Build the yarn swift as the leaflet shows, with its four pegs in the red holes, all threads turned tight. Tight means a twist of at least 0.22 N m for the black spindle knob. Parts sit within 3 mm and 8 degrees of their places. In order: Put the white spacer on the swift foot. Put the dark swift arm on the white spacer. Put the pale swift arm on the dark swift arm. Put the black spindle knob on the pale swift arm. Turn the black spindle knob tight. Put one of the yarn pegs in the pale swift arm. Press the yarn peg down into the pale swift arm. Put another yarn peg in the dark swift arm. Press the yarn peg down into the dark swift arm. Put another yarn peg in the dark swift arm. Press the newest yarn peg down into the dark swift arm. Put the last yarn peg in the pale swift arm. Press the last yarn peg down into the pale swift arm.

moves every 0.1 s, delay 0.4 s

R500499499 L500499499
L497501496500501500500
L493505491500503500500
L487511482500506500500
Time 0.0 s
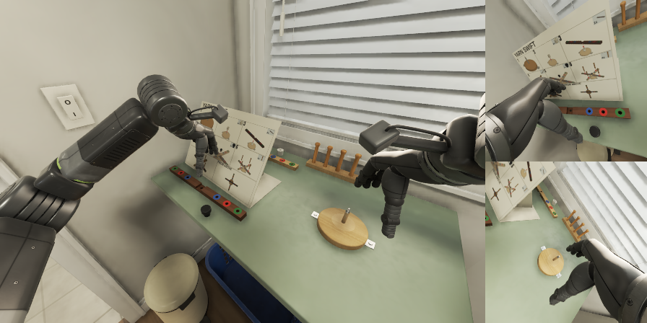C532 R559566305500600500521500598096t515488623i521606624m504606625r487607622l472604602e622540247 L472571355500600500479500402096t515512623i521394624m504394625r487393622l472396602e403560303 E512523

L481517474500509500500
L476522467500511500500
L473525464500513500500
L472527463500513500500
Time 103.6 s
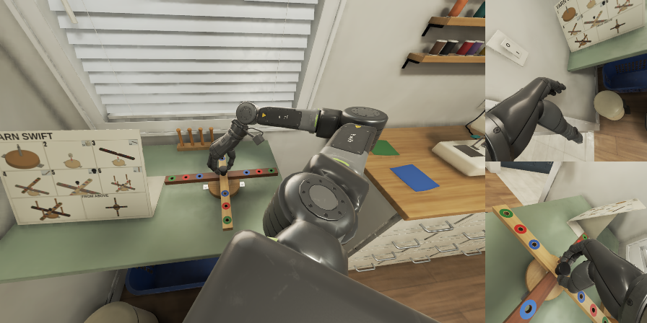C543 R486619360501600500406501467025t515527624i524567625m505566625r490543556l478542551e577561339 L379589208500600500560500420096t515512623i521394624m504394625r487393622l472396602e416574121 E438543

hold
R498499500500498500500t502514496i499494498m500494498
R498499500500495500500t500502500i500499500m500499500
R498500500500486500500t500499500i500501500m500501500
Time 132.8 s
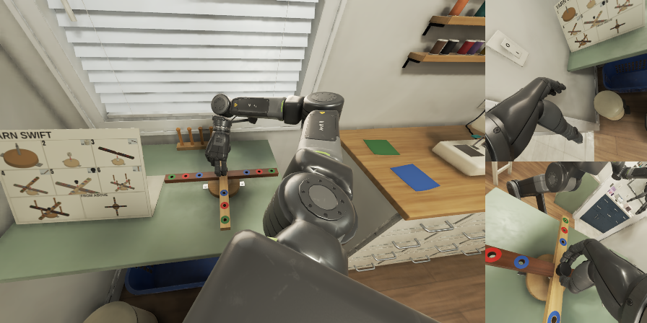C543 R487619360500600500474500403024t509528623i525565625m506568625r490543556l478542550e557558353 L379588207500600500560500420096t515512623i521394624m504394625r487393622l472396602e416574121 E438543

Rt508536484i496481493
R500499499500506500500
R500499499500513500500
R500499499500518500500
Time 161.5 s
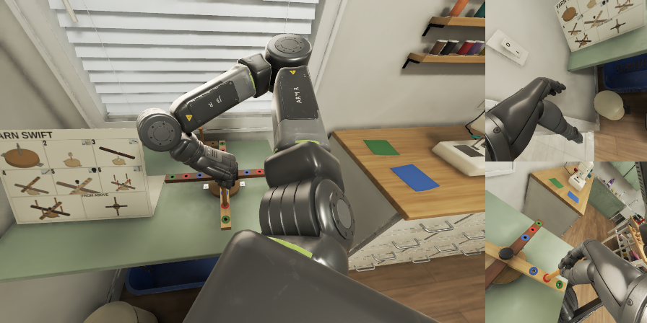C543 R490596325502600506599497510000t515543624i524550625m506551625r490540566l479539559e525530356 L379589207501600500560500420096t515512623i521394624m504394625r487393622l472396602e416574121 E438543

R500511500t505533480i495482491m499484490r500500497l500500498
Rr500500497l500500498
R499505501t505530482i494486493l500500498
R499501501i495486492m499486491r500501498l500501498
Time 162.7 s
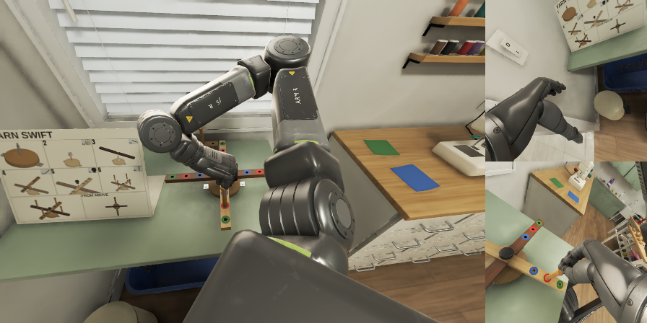C543 R490596325502600506599497510000t516549622i524550625m506548623r490541557l478542551e525531356 L379589207501600500560500420096t515512623i521394624m504394625r487393622l472396602e416574121 E438543

Rt497495500i500502501m499502502r500501499l500500499
R500498499m500503501r500501501l500499501
R500493497499500500500t498490501i501507502m500508502r500500503l501498502
R499488494498500501500t498479502i502518503m499520503r500498508l502497505
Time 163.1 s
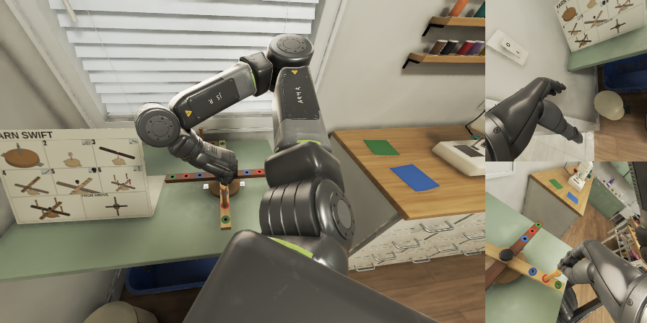C543 R490593325502600506599497510000t516548621i526549625m505548624r490542555l478543549e526530356 L379589208501600500560500420096t515512623i521394624m504394625r487393622l472396602e416574121 E438543

R498487488496499501500t498472501i501525501m499524502r500498506l501498506e499490496
R497490484495499502500t500479500m501520500r500498508l501498508
R497494488t501489500i499513498
Ri498506498r500499503
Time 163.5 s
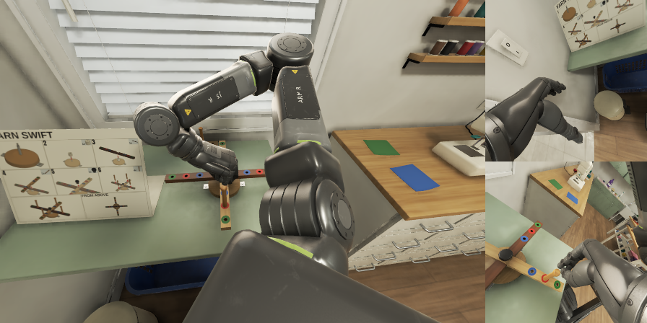C543 R490593325502600506599497510000t515544622i526551626m505551625r490543555l478542550e526529355 L379589207501600500560500420096t515512623i521394624m504394625r487393622l472396602e416574121 E438543

Rt501499501i498502499m501501499r500500502
Ri499500499r500500501l500500501
R501500500
B499499497
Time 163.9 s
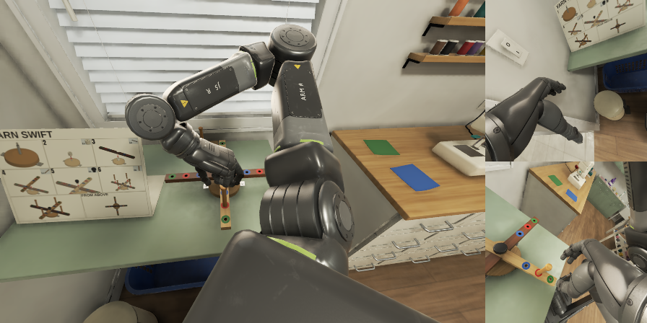C543 R489588320500600501599500511045t513517623i526576627m505577626r490540565l479539559e525526354 L379588207501600500560500420096t515512623i521394624m504394625r487393622l472396602e416574122 E438543

Rt501501501i499499500m500499500 B494497489
B487493476
B480489462
B474486451
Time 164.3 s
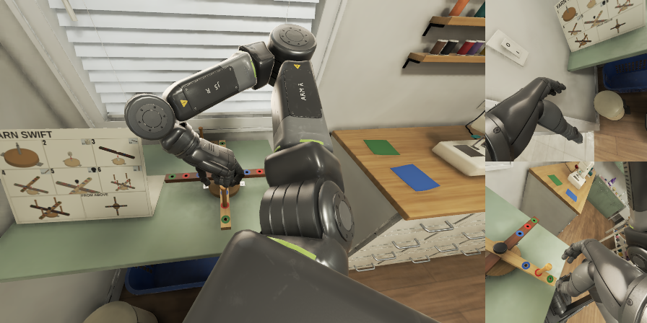C543 R489588319500600501599500511046t514516624i525577626m506577625r490540566l479539560e525526354 L379588207501600500560500420096t515512623i521394624m504394625r487393622l472396602e416574121 E438543

B469484442
B465482434
B462481427
B460481424
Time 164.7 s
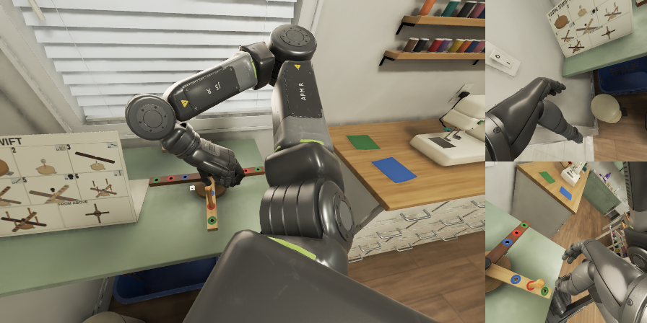C543 R490588319501600501599499511044t515517625i524576626m506576625r490540566l479539560e523526355 L380589208501600500560500420096t515512623i521394624m504394625r487393622l472396602e418574120 E438543

B459480423
B460480424
B460481426
B464482432
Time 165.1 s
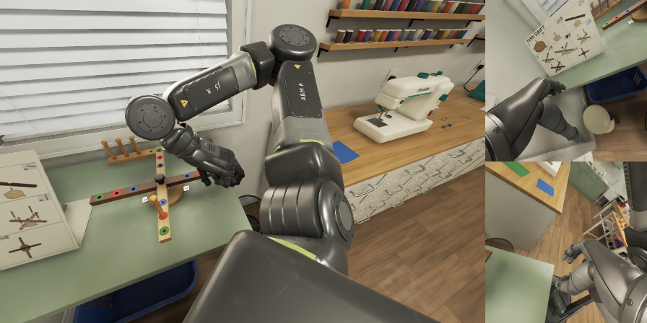C543 R489588319500600500599500511044t515517625i524576626m506576625r490540566l479539560e519526354 L379589207501600500560500420096t515512623i521394624m504394625r487393622l472396602e417574118 E438543

B468484438
B474486449
B479489460
B485492472
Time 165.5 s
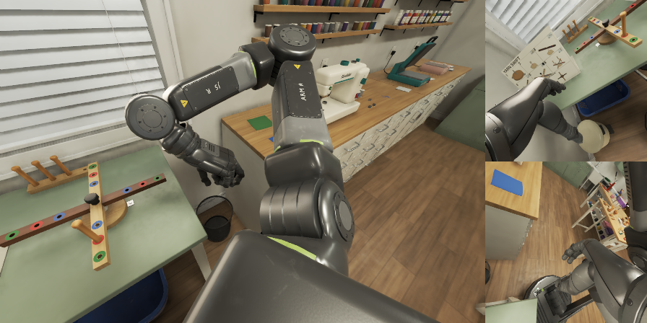C543 R489588319500600500599500511044t515517625i524576626m506576625r490540566l479539560e519526354 L379588207501600500560500420096t515512623i521394624m504394625r487393622l472396602e416574119 E438543

B492496485
B498499493
B502503491
B504507480
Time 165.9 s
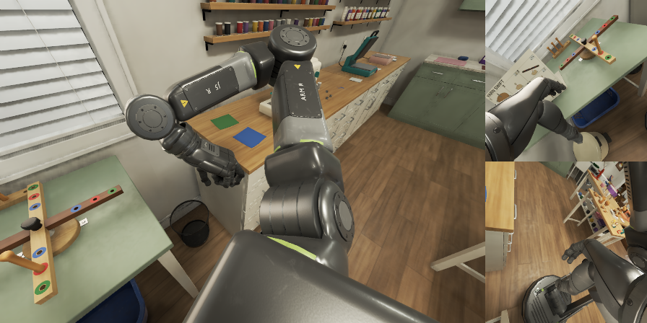C543 R489588319500600500599500511044t515517625i524576626m506576625r490540566l479539560e522526354 L379588207500600500560500420096t515512623i521394624m504394625r487393622l472396602e415574120 E437543

B505510468
B507513458
B508516449
B510518441
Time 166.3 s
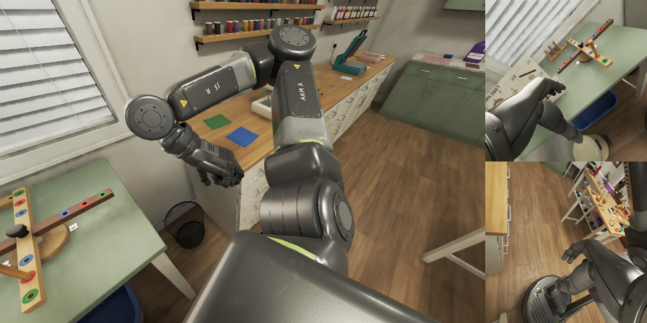C543 R489588319500600500599500511044t515517625i524576626m506576625r490540566l479539560e524526354 L379588207500600500560500420096t515512623i521394624m504394625r487393622l472396602e417574121 E438543

B512520434
B513522429
R498500501 B513523423
B514524420
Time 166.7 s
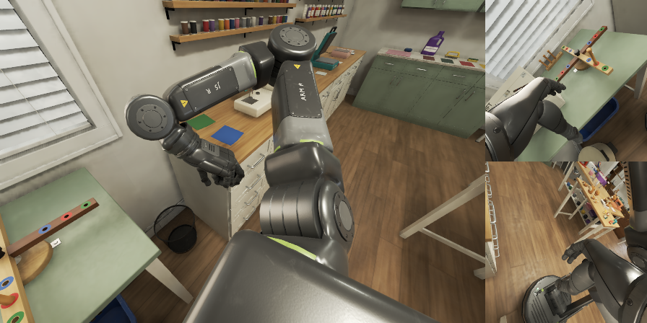C543 R489588319500600500599500511044t515517625i524576626m506576625r490540566l479539560e523526355 L379588207500600500560500420096t515512623i521394624m504394625r487393622l472396602e419574120 E438543

B515525418
B515525418
B514524420
B513523424
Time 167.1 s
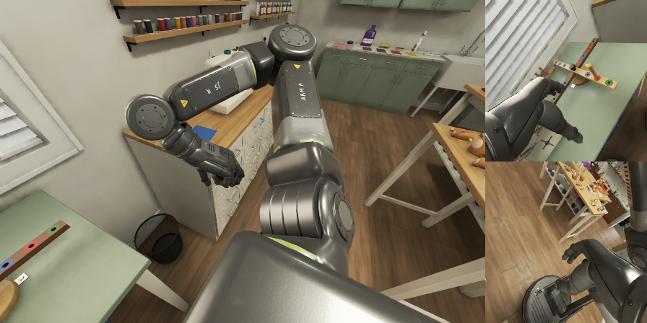C543 R489588320500600501599500511044t515517625i524576626m506576625r490540566l479539560e522526356 L379588207501600500560500420096t515512623i521394624m504394625r487393622l472396602e420574120 E438543

B513522428
B512520434
B510518442
B508516449
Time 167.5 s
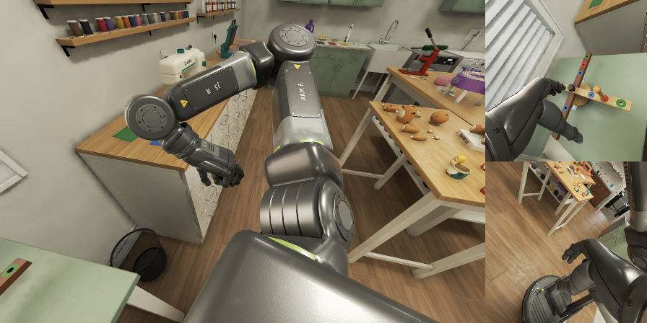C543 R489588320500600501599500511044t515517625i524576626m506576625r490540566l479539560e523526356 L379589208501600500560500420096t515512623i521394624m504394625r487393622l472396602e420574120 E438543

B507513457
B506510468
B504507479
B501503490
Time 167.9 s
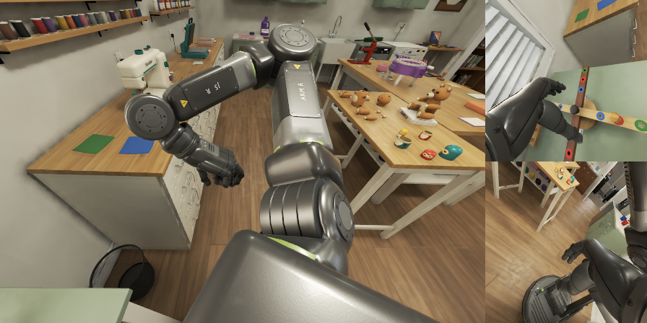C543 R489588320500600501599500511044t515517625i524576626m506576625r490540566l479539560e524526355 L379589207501600500560500420096t515512623i521394624m504394625r487393622l472396602e419574121 E438543

hold
hold
hold
hold
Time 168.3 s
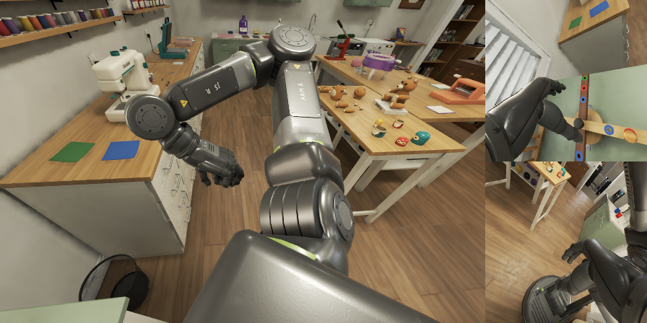C543 R489588320500600501599500511044t515517625i524576626m506576625r490540566l479539560e525526354 L379589208501600500560500420096t515512623i521394624m504394625r487393622l472396602e416574122 E438543

hold
E502500
E515500
E538500
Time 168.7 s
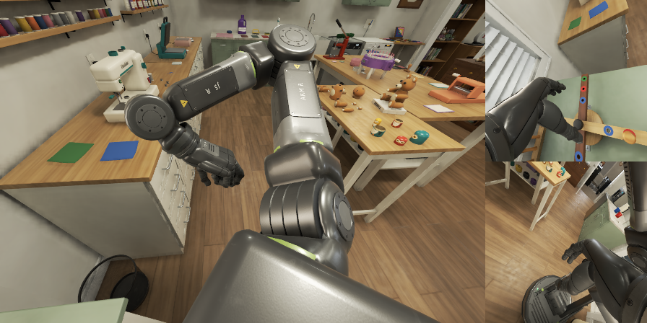C543 R489588319500600500599500511044t515517625i524576626m506576625r490540566l479539560e525526354 L379588207500600500560500420096t515512623i521394624m504394625r487393622l472396602e416574121 E438543

E567500
E596501
E623501
E644500
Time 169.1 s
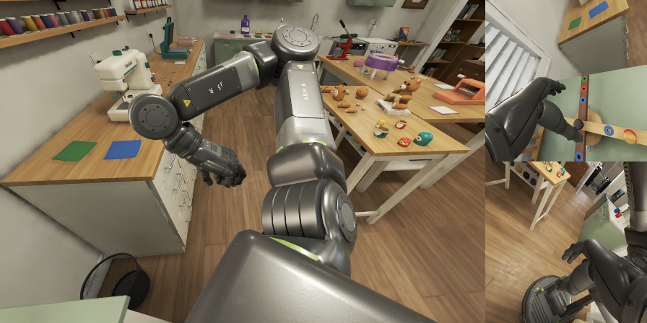C543 R491588320500600501600500508044t515517625i524576626m506576625r490540566l479539560e529526353 L379588211501600500558500418096t515512623i521394624m504394625r487393622l472396602e413574124 E439543

E659500
E668500
E670500
E666500
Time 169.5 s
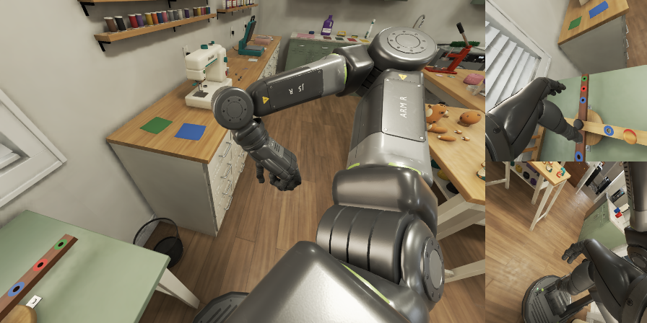C544 R529588315500600500595500468044t515517625i524576626m506576625r490540566l479539560e577526331 L382588261501600500520500402096t515512623i521394624m504394625r487393622l472396602e378574168 E463543

E655501
E638501
E615500
E588500
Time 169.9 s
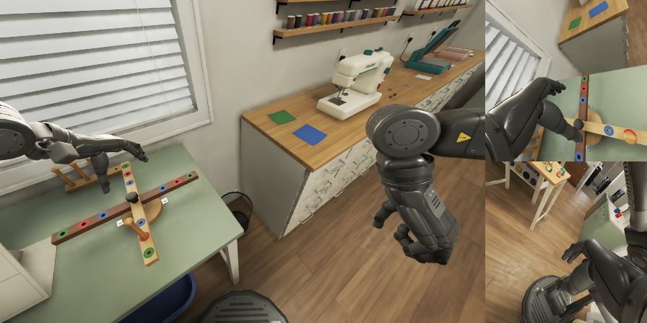C545 R579588274501600500550500414044t515517625i524576626m506576625r490540566l479539560e626525255 L433588330500600500451500413096t515512623i521394624m504394625r487393622l472396602e369573261 E504543

E556500
hold
hold
hold
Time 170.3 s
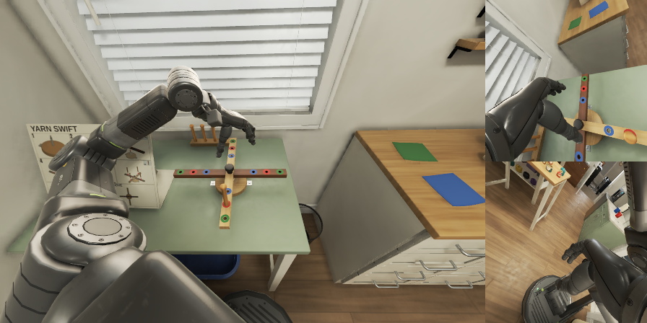C544 R592588223500600500495500400044t515517625i524576626m506576625r490540566l479539560e620525182 L499588350500600499411500454096t515512623i521394624m504394625r487393622l472396602e408574328 E537543

hold
hold
hold
hold
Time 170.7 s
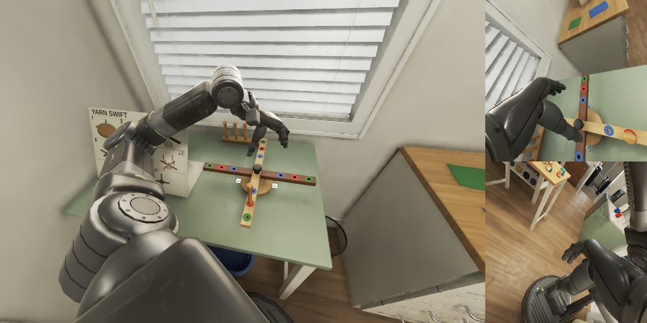C544 R590588210500600500481500402044t515517625i524576626m506576625r490540566l479539560e612526165 L517588348500600499406500467096t515512623i521394624m504394625r487393622l472396602e424574340 E545543

hold
Li501500500r500511501l500502501
Li502500500m501500500r500542494l502524507
Li502500500m502500500r502563467l506554496
Lr503551448l507561468
Lr502523457l505538455
Ll501510466
Ll500499484
Li501502501r500499495
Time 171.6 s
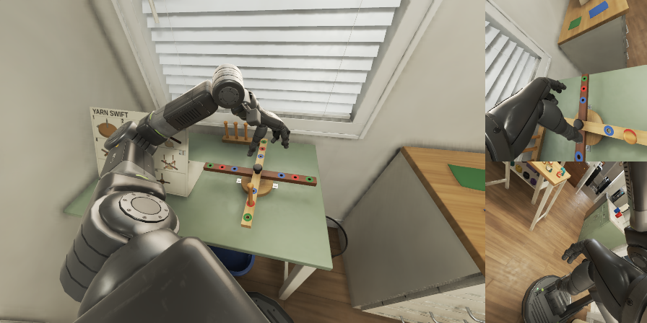C544 R590588210500600500480500402044t515517625i524576626m506576625r490540566l479539560e612526165 L517588348500600499406500467096t515512623i523395624m505394625r488438613l474423609e424574340 E545543

L500499503500498500500t500494501i501509501m500506500l501500496
L499499508500495500500t500489501i500514501m500512500
L498498516500491500500t500489501i500512500m500512500
L498498524500486500500t500488500i500510500m500512500
